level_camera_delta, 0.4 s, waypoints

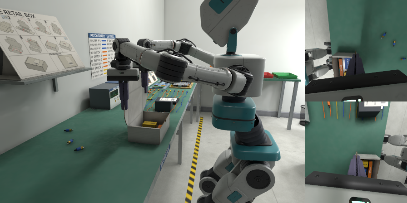R -46 271 1223, 0 100 0, 94 0 -35, 2. L -125 272 914, 0 100 0, -100 0 9, 2. Base. Camera 461, 0 26 96, 100 1 0

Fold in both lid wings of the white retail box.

R517500488499550500498 L534500510501415501498 B500500500
